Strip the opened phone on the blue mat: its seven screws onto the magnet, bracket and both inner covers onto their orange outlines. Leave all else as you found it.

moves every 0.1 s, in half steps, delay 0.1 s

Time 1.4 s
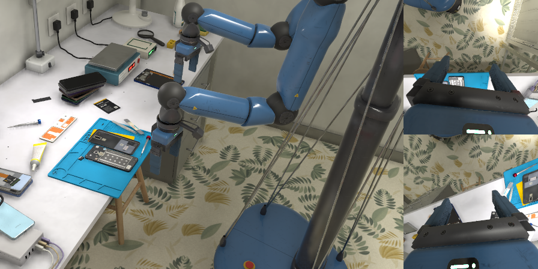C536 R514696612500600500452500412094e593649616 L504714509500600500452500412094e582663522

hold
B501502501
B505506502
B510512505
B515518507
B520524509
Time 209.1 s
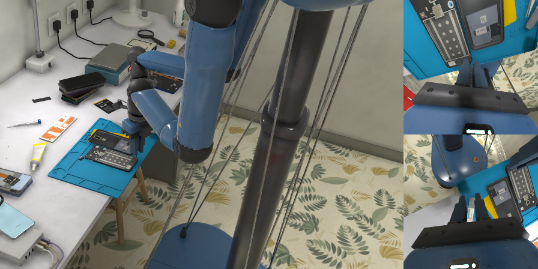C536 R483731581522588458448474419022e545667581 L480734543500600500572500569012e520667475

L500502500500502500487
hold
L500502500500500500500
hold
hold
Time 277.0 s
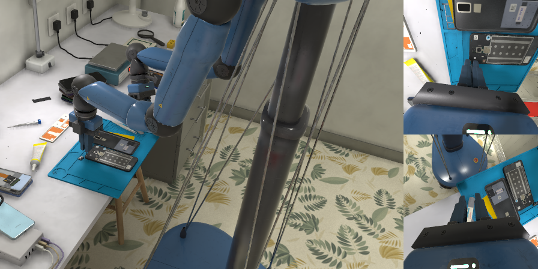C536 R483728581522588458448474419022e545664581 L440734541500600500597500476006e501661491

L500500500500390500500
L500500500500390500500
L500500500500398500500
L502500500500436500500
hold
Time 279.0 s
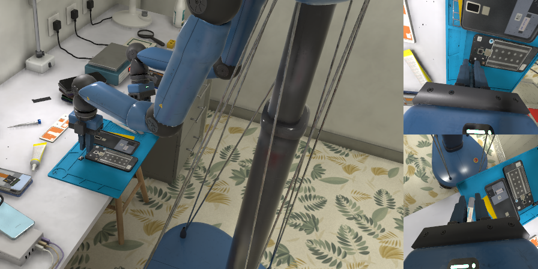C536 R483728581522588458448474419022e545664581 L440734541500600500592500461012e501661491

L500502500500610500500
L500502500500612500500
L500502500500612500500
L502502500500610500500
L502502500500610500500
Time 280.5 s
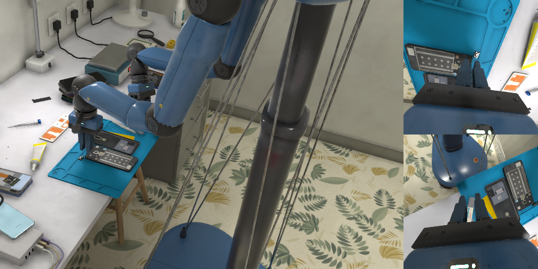C536 R483728581522588458448474419022e545664581 L440734541500600500408500538012e501661491

L502502500500610500500
L502502500500610500500
L500502500500610500500
L500502498500610500500
L500502498500610500500
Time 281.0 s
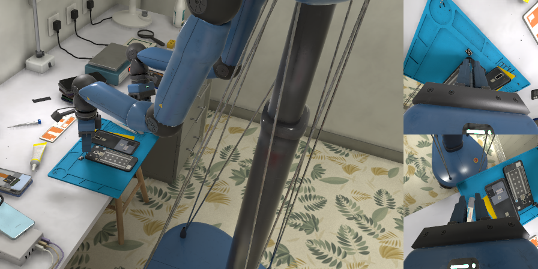C536 R483728581522588458448474419022e545664581 L440734541500600500486500599012e501661491

L500502500500604500500
L500502500500564500500
L500502500500522500500
hold
L500502500500500500487
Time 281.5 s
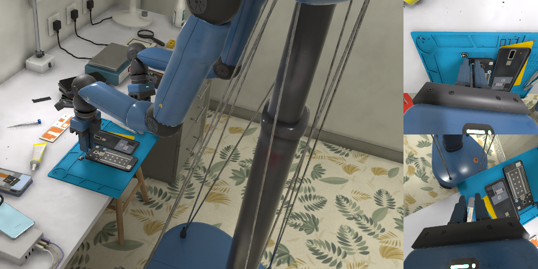C536 R483728581522588458448474419022e545664581 L440734541500600500546500589012e501661491

hold
L502502500500498500500
hold
hold
L500502500
L500502500500492500500
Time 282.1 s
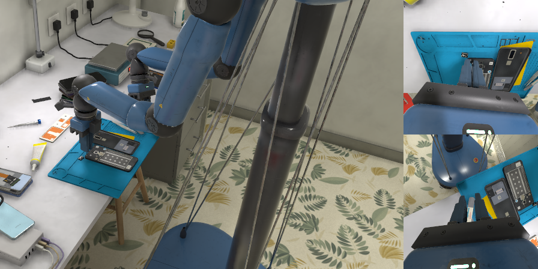C536 R483728581522588458448474419022e545664581 L440734541500600500545500589006e501661491

L500502500500452500500
L500502500500412500500
L500502500500392500500
L500502500500388500500
L500502500500388500500
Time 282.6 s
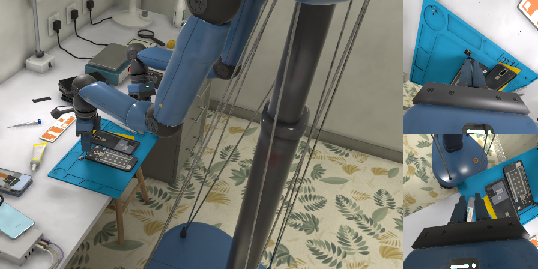C536 R483728581522588458448474419022e545664581 L440734541500600500482500598006e501661491

L500502500500388500500
L500502500500388500500
L500502500500388500500
L500502500500388500500
L500502500500388500500
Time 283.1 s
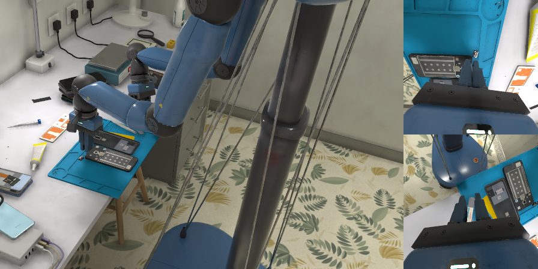C536 R483728581522588458448474419022e545664581 L440734540500600500406500534006e501661491

L500502500500388500500
L500502500500388500500
L500502500500388500500
L500502500500388500500
L500502500500386500500
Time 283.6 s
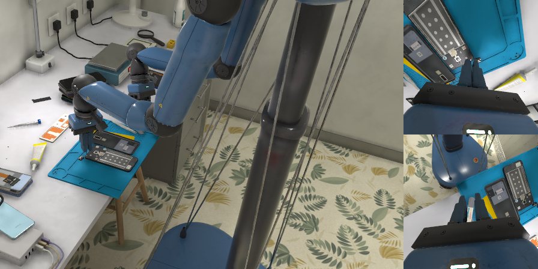C536 R483728581522588458448474419022e545664581 L440734540500600499423500436006e501661491

L500502500500386500500
L500502500500388500500
L500502500500388500500
L500502500500388500500
L500502500500388502500
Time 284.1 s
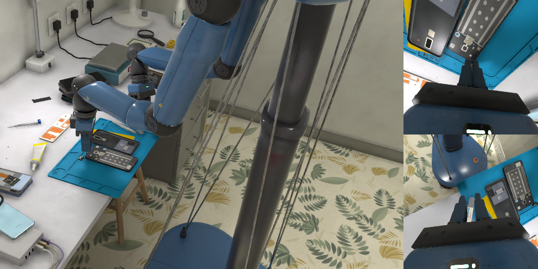C536 R483728581522588458448474419022e545664581 L440734540501600499517499401006e500661491

L500502500500388502500
L500502500500388500500
L500502500502388500500
L500502500500388500500
L500502500500388500500
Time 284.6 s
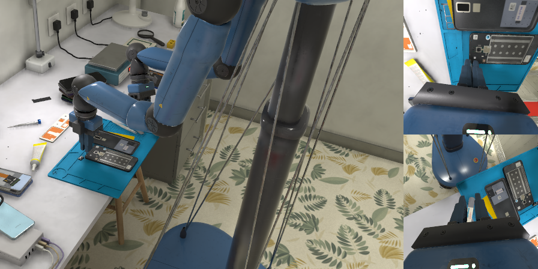C536 R483728581522588458448474419022e545664581 L440734540500600500594500465006e501661491

L500502500500388500500
L500502500500386500500
L500502500500394500500
L500502500500434500500
L500502500500476500500
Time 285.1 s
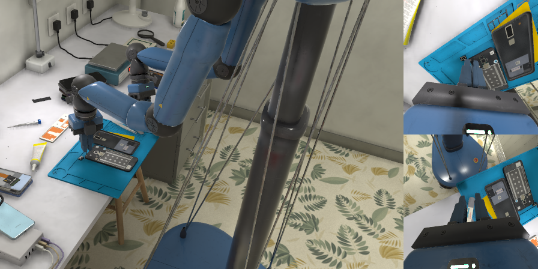C536 R483728581522588458448474419022e545664581 L440734541500600500581500558006e501661491

hold
hold
L500502500500498500510
L500502500500498500506
hold
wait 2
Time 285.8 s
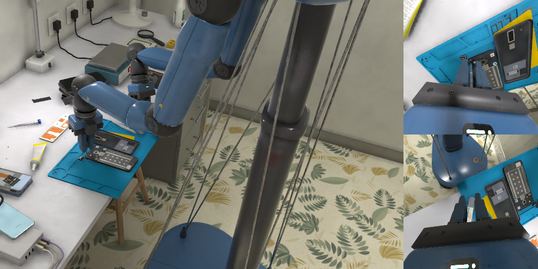C536 R483728581522588458448474419022e545664581 L440734541500600500578500562016e501661491

hold
L502502500500524500500
L502502500500568500500
L500502500500598500500
L500502500500608500500
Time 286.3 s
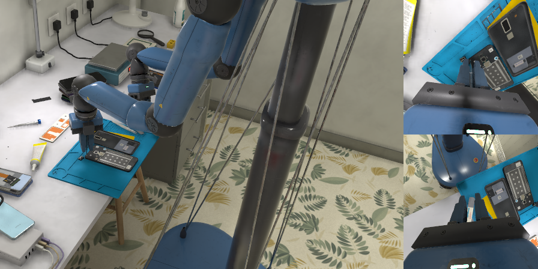C536 R483728581522588458448474419022e545664581 L440734541500600500595500533012e501661491

L500502500500610500500
L500502498500612500500
L500502498500612500500
L500502500500610500500
L500502500500610500500
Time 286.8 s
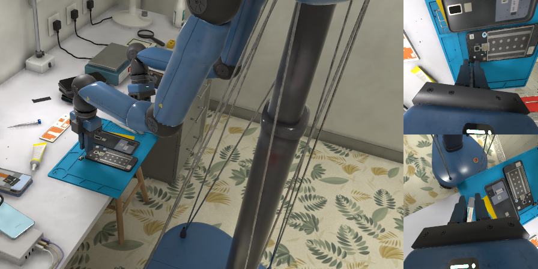C536 R483728581522588458448474419022e545664581 L440734541500600500575500434012e501661491

L500502500500610500500
L500502500500610500500
L502502500500610500500
L502502498500610500500
L500502498500610500500
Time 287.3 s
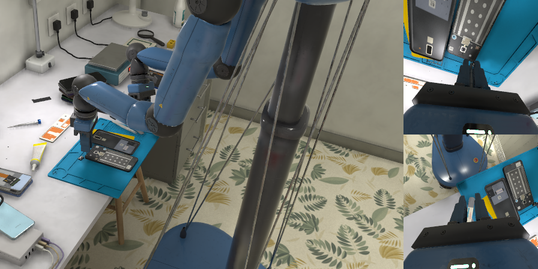C536 R483728581522588458448474419022e545664581 L440734541500600500481500402012e501661491

L500502500500610500500
L500502500498610500500
L500502500498610500500
L500502500500610500500
L500502500500610500500
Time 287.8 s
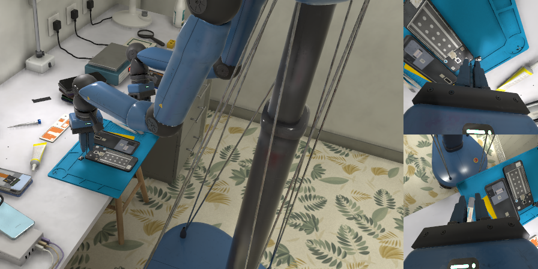C536 R483728581522588458448474419022e545664581 L440734541500600500403500477012e501661491

L500502498500610500500
L500502498500610500500
L500502500500610500500
L500502500500610500500
L500502500500610500500
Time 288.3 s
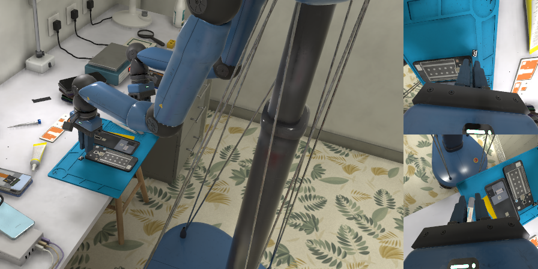C536 R483728581522588458448474419022e545664581 L440734541500600500424500565012e501661491

L500500500500610500500
L502500500500610500500
L500502500500610500500
L500502498500610500500
L500502498500584500500
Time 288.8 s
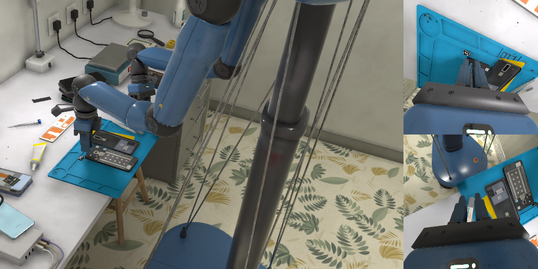C536 R483728581522588458448474419022e545664581 L440734541500600500518500598012e501661491

L500502500500540500500
hold
hold
L500502500500500500488
hold
hold
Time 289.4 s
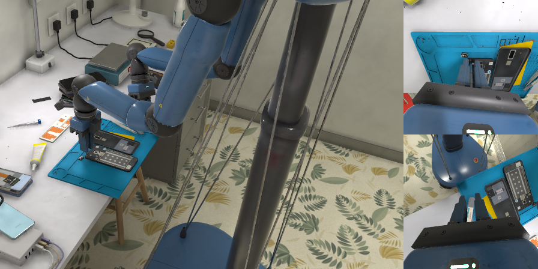C536 R483728581522588458448474419022e545664581 L440734541500600500546500589012e501661491

hold
L502502500500498500500
hold
L502502500500474500500
L502502500500430500500
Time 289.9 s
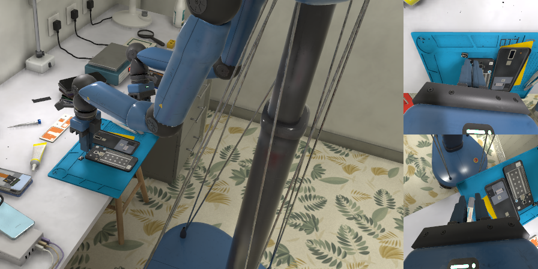C536 R483728581522588458448474419022e545664581 L440734541500600500546500589006e501661491

L502502500500398500500
L502502500500388500500
L502502500502388498500
L502502500502388498500
L502502500500388500500
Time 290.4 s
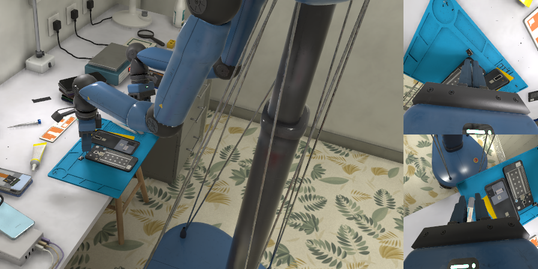C536 R483728581522588458448474419022e545664581 L440734540499600500462500593006e501661491

L502502500500388500500
L500502500500388500500
L500502500500386498500
L500502500500388500500
L500502500500388500500
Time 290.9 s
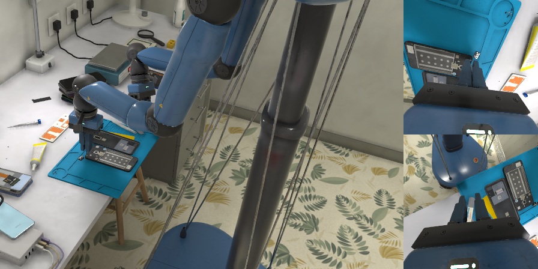C536 R483728581522588458448474419022e545664581 L440734540500600499401500514006e501661491

L500502500502386500500
L500502500502386500500
L500502500500388500500
L500502500500388500500
L500502500500388500500
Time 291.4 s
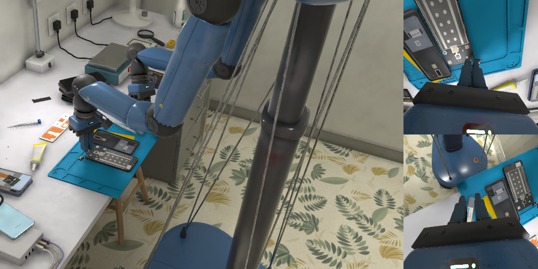C536 R483728581522588458448474419022e545664581 L440734540500600500438500421006e501661491

L500502500500388500500
L500502500500388500500
L500502500500388500500
L500502500500386500500
L500502500500386500500
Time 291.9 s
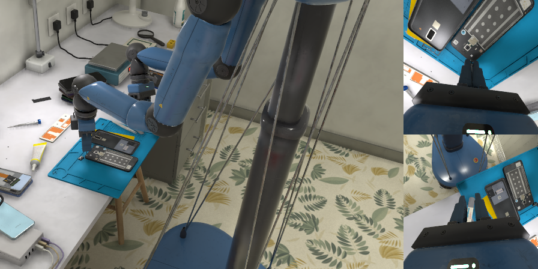C536 R483728581522588458448474419022e545664581 L440734541500600500537500407006e501661491

L500502500500388500500
L500502500500388500500
L500502500500388500500
L500502500500388500500
L500502500500388500500
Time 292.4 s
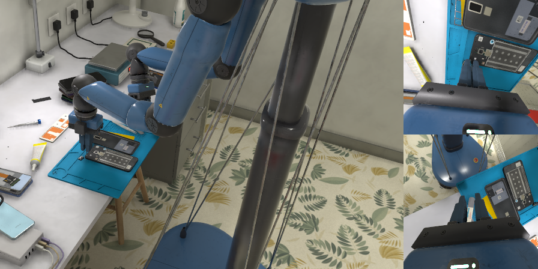C536 R483728581522588458448474419022e545664581 L440734541500600500599500485006e501661491

L500502500500388500500
L500502500500412500500
L500502500500456500500
hold
hold
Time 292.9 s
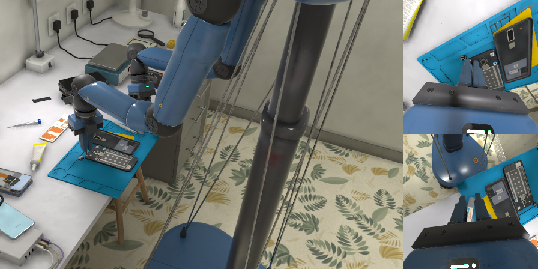C536 R483728581522588458448474419022e545664581 L440734541500600500579500561006e501661491

L500502500500498500510
L500502500500498500506
hold
hold
L502502500500506500500
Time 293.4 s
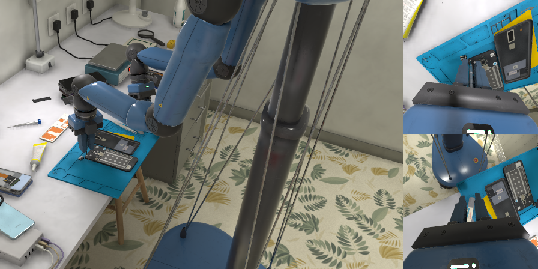C536 R483728581522588458448474419022e545664581 L440734541500600500579500562016e501661491

L502502498500546500500
L500502498500586500500
L500502500500606500500
L500502500500610500500
L500502500500610500500
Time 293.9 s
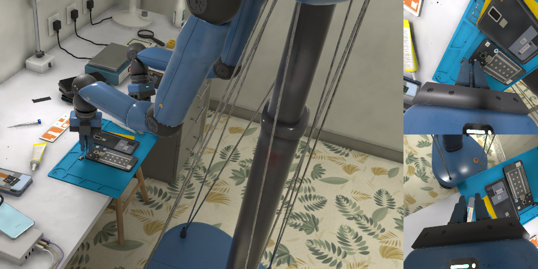C536 R483728581522588458448474419022e545664581 L440734541500600500600500501012e501661491

L500502500500610500500
L500502500500610500500
L500502498500610500500
L500502498500610500500
L500502500500610500500
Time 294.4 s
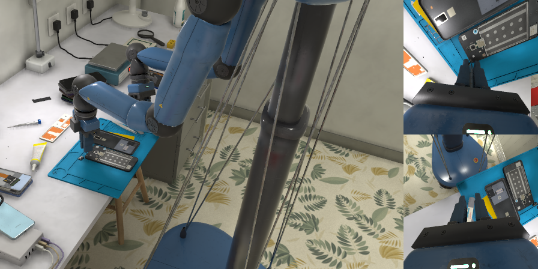C536 R483728581522588458448474419022e545664581 L440734541500600500552500414012e501661491

L500502500500610500500
L500502500500610500500
L500502498498610500500
L500502498498610500500
L502502500500610500500
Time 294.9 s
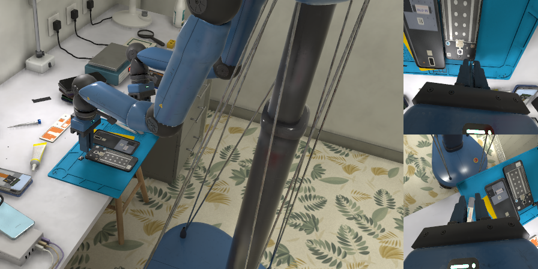C536 R483728581522588458448474419022e545664581 L440734540500600500452500412012e501661491

L500502500500610500500
L500502500500610500500
L500502500500610500500
L500502498500610500500
L500502498498610500500
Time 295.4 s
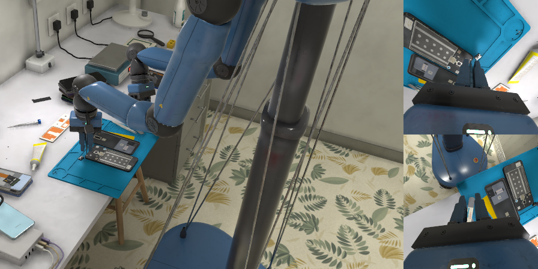C536 R483728581522588458448474419022e545664581 L440734541500600500400500498012e501661491

L500502500498610500500
L500502500500610500500
L500502500500610500500
L500502500500610500500
L500502500500610500500
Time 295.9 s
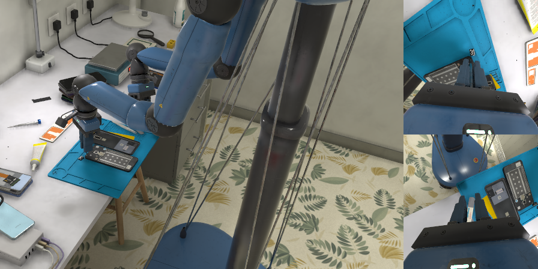C536 R483728581522588458448474419022e545664581 L440734541500600500448500585012e501661491

L500502498500610500500
L500502498500610500500
L502502500500602500500
L502502500500564500500
hold
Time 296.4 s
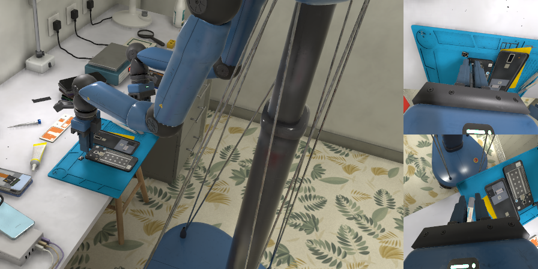C536 R483728581522588458448474419022e545664581 L440734541500600500541500591012e501661491

hold
L500502500500500500487
hold
hold
hold
L500502500500490500500
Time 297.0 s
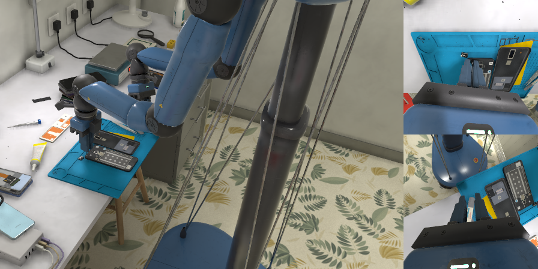C536 R483728581522588458448474419022e545664581 L440734541500600500546500589007e501661491

L500502500500452500500
L500502500500412500500
L500502500500392500500
L500502500500388500500
L500502500500388500500
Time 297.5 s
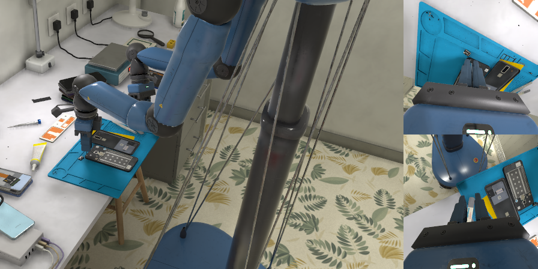C536 R483728581522588458448474419022e545664581 L440734541500600500493500600006e501661491

L500502500500388500500
L500502500500388500500
L500502500502386500500
L500500500502386500500
L500502500500388500500
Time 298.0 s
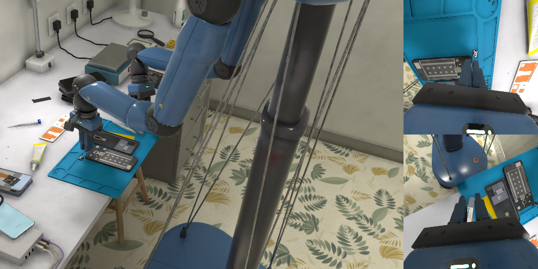C536 R483728581522588458448474419022e545664581 L440734541500600500410500544006e501661491

L500502500500390500500
L500502500500388500500
L500502500500388500500
L500502500500390500500
L500502500502390500500
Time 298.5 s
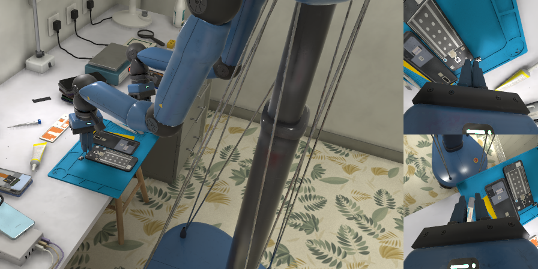C536 R483728581522588458448474419022e545664581 L440734540500600499418499443006e501661491

L500502500502390500500
L500502500500390500500
L500502500500390500500
L500502500500388500500
L500502500500388500500
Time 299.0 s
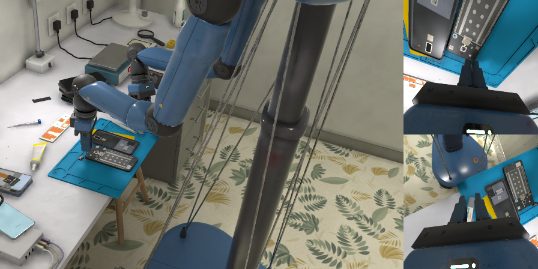C536 R483728581522588458448474419022e545664581 L440734540500600500507500400006e501661491

L500502500500388500500
L500502500500390500500
L500502500500390500500
L500502500500390500500
L500502500500388500500
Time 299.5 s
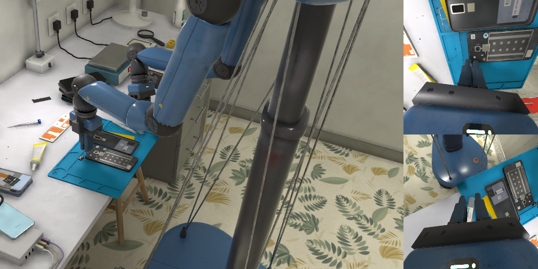C536 R483728581522588458448474419022e545664581 L440734541500600500594500466006e500661491

L500502500500390500500
L500502500500390500500
L500502500500396502500
L500500500500434502500
hold
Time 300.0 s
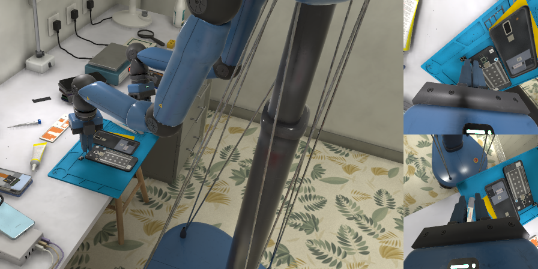C536 R483728581522588458448474419022e545664581 L440734541500600500584500554006e501661491

hold
hold
hold
L500502500500500500510
L500502500500500500506
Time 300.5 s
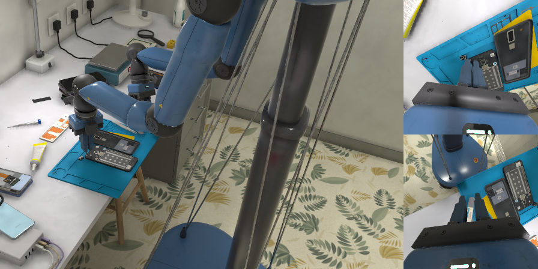C536 R483728581522588458448474419022e545664581 L440734541500600500578500562006e501661491

hold
hold
L500502500500524500500
L500502500500568500500
L500502498500600500500
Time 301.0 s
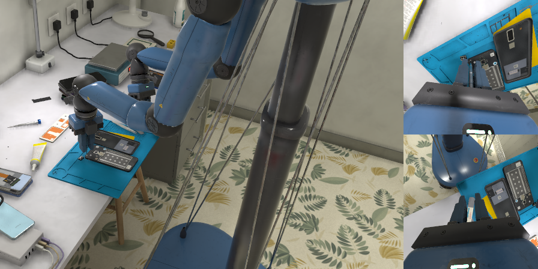C536 R483728581522588458448474419022e545664581 L440734541500600500586500550016e501661491

L502502498500610498500
L502502500500612498500
L500502500500612500500
L500502500500612500500
L502502500500612500500
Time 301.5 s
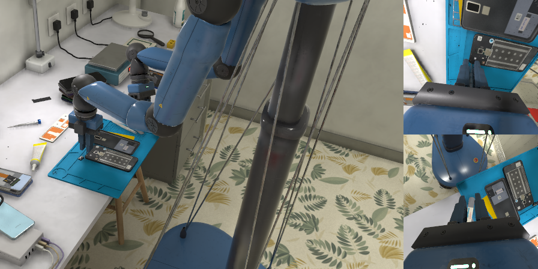C536 R483728581522588458448474419022e545664581 L440734541500600500592500461012e501661491

L502500500500610500500
L500500498500610500500
L500502500500610500500
L500502500500610500500
L500502500500610500500
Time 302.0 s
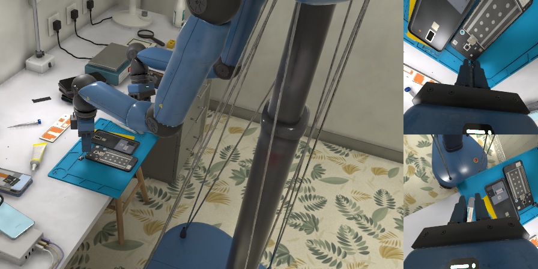C536 R483728581522588458448474419022e545664581 L440734541500600500502500400012e501661491

L500502500500610500500
L500502500500610500500
L500500500500610500500
L500500500498610500500
L500502500498610500500
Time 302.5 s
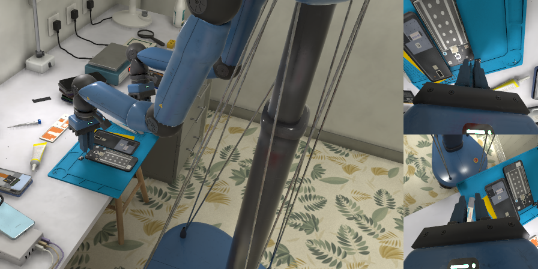C536 R483728581522588458448474419022e545664581 L440734541500600500420500440012e501661491

L502502500500610500500
L502502498500610500500
L500500498500610500500
L500500500500610500500
L500502500500608500500
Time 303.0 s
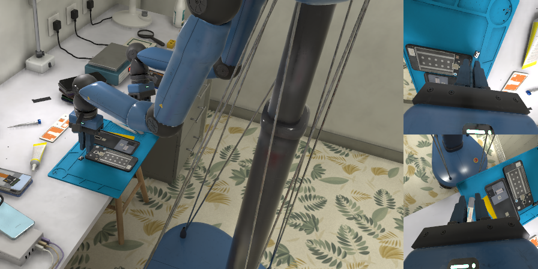C536 R483728581522588458448474419022e545664581 L440734541500600500408500539012e501661491

L500502500500610500500
L500502500500610500500
L500502500500610500500
L500502500500610500500
L500500498500608500500
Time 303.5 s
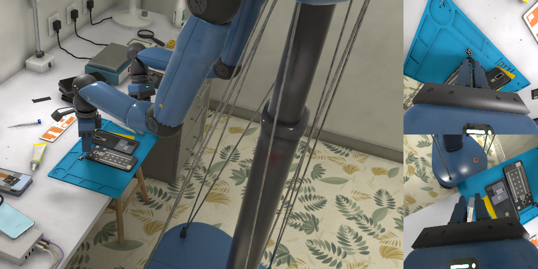C536 R483728581522588458448474419022e545664581 L440734541500600500487500599012e501661491

L500500498500584500500
L500502500500540500500
L500502500500510500500
hold
L500502500500500500487
